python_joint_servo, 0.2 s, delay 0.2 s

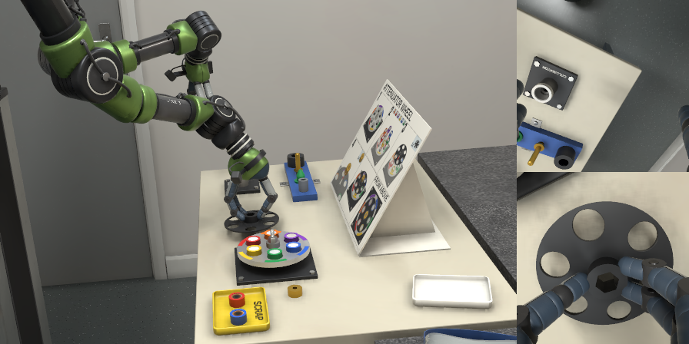R joints -49 18 51 -43 -55 -97, 448 109 45, 0 0 -100, -98 21 0, 23, tips 0 -19 144, 12 21 146, -12 21 146. L joints 34 -11 109 -39 -91 -101, 309 458 186, 0 0 -100, -43 90 0, 126, tips 0 75 145, 12 -74 147, -12 -74 147. Torso joints 835. Base. Camera 569 -1539 743, -6 94 -34, 100 4 -7
right.servo_j([-0.859, 0.309, 0.883, -0.759, -0.966, -1.692])
right.gripper.move(0.023)
right.move_thumb(0.000, -0.019, 0.144)
right.move_index(0.012, 0.021, 0.146)
right.move_middle(-0.012, 0.021, 0.146)
left.servo_j([0.590, -0.193, 1.899, -0.688, -1.584, -1.763])
left.gripper.move(0.126)
left.move_thumb(0.000, 0.075, 0.145)
left.move_index(0.012, -0.074, 0.147)
left.move_middle(-0.012, -0.074, 0.147)
torso.move(0.835)
base.move(0.000, 0.000, 0.000)

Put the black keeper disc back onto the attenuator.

right.servo_j([-0.770, 0.207, 1.218, -0.702, -1.277, -1.694])
right.gripper.move(0.008)
right.move_thumb(0.000, -0.004, 0.139)
right.move_index(0.012, 0.009, 0.142)
right.move_middle(-0.012, 0.007, 0.142)
left.servo_j([0.589, -0.192, 1.897, -0.688, -1.584, -1.763])
